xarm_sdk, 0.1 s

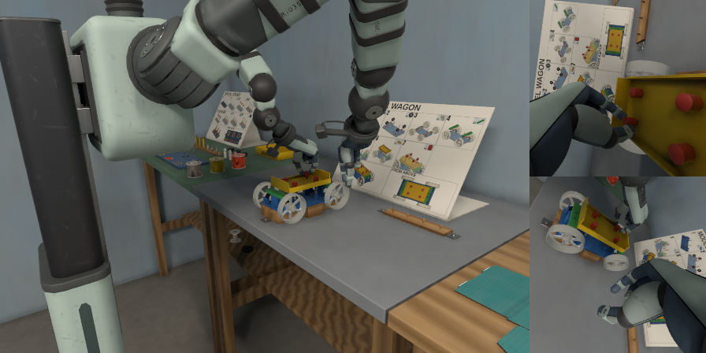R 421 -200 142, 0 1 -100, 55 84 0, 13, tips 12 21 105, 13 57 105, 5 37 62, -9 34 55. L 488 18 101, 23 28 -93, -87 50 -7, 4, tips 13 -27 104, 13 -50 106, 5 -37 58, -9 -34 52. Base. Camera -120 -728 374, 51 81 -28, 84 -54 -4
right.set_servo_cartesian([421.3, -199.9, 142.2, 179.8, -0.4, 146.7])
right.set_gripper_position(138)
right.move_thumb(12.4, 21.3, 104.7)
right.move_index(13.0, 57.2, 105.3)
right.move_middle(5.2, 36.8, 61.9)
right.move_ring(-8.5, 33.7, 55.1)
left.set_servo_cartesian([488.0, 17.9, 101.3, -175.7, 20.9, -118.3])
left.set_gripper_position(37)
left.move_thumb(13.0, -27.1, 104.2)
left.move_index(13.5, -49.6, 105.6)
left.move_middle(5.3, -36.8, 58.0)
left.move_ring(-8.7, -34.1, 51.6)
base.move(0.0, 0.0, 0.0)

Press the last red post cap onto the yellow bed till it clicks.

right.set_servo_cartesian([421.6, -199.8, 142.0, 179.9, -0.3, 146.7])
right.set_gripper_position(137)
right.move_thumb(12.1, 21.4, 104.6)
right.move_index(12.5, 56.6, 105.5)
right.move_middle(5.2, 36.8, 62.0)
right.move_ring(-8.5, 33.7, 54.8)
left.set_servo_cartesian([487.7, 18.1, 96.5, -175.7, 20.9, -118.3])
left.set_gripper_position(0)
left.move_thumb(12.8, -32.6, 102.7)
left.move_index(14.3, -44.4, 103.7)
left.move_middle(5.2, -36.8, 58.3)
left.move_ring(-8.7, -34.2, 51.5)
base.move(0.0, 0.1, 0.0)
